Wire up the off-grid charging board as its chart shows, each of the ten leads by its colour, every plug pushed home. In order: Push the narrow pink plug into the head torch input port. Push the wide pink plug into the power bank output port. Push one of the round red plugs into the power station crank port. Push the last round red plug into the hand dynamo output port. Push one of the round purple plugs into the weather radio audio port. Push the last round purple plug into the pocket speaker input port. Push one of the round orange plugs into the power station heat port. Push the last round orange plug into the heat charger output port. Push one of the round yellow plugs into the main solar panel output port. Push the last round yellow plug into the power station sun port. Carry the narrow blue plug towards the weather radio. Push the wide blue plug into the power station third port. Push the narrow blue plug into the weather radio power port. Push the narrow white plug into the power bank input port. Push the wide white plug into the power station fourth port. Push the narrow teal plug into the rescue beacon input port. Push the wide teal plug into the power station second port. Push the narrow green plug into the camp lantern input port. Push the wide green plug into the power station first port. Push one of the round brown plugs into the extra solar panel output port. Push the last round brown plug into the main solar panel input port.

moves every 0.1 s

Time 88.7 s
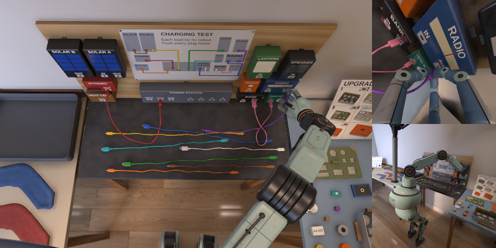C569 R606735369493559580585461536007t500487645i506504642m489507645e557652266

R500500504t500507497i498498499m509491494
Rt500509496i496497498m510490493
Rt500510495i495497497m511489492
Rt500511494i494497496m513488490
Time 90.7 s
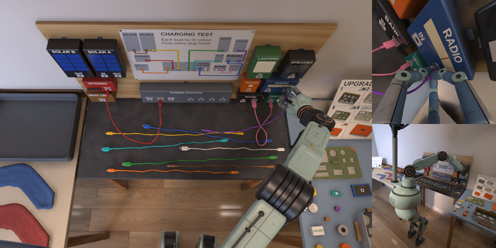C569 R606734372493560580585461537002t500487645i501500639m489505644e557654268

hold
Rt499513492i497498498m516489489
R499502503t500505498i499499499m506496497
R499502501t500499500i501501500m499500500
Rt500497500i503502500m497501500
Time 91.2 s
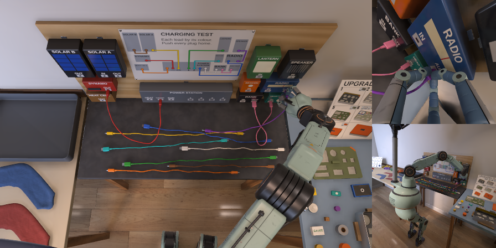C569 R606734372493560580584461537005t500485645i502501639m487507645e557654268

R499502500t500497500m497501500
hold
R500500498i502501501
R500499496
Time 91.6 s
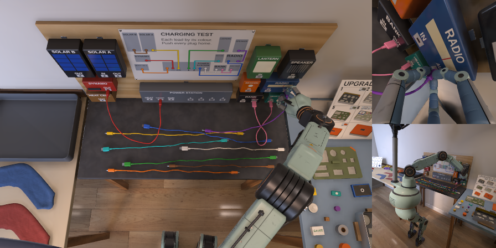C569 R605735371493560580584461537010t500483645i505502639m485508645e557654268

R501497494
R501493490500496500500
R500488486500492500500i503501501
R497483483500490500500t500499500i505503502m500501500
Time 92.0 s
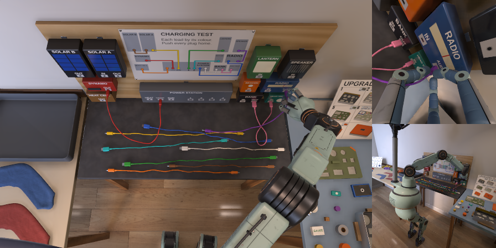C569 R605731366487559579581461543011t500483645i506503640m485508645e558651265

R492481480500488500500t500498501i508505505m499502501
R483477476500485500500t500497501i508505505m498502501
R474473474500483501500t500498501i507504504
R467474473500481501500m499501501
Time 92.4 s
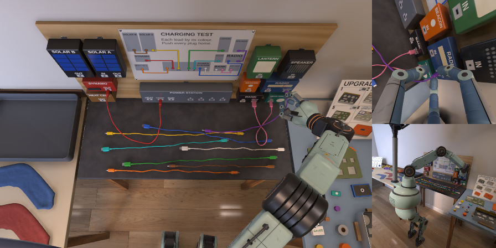C569 R596720356470559575570461559021t500480646i515508645m483509646e558643260

R463481474500480500500i503502501m499501501
R460494477500480500500
R458506481499480501500
R455517485499480501500
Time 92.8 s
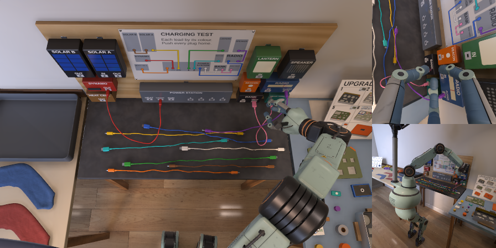C569 R578719346450559563550461577024t500480646i517510646m482510647e554636257

R455526489500480500500
R459533493500480500500
R462538497499480501500
R467543502499480501500
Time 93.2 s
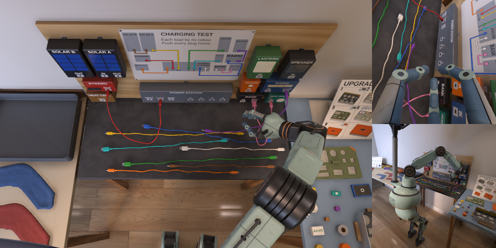C569 R560734343433559545526461588024t500480646i517510646m482510647e553643264

R472546505500481500500
R475548507500482500500
R476547508500483500500
R480542508500485500500
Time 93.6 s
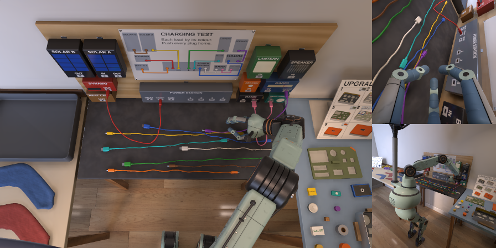C569 R549755346423559526501461592024t500480646i517510646m482510647e554662274

R484534506500487500500
R487525504500489500500
R489519502500492500500
R491514502501494500500
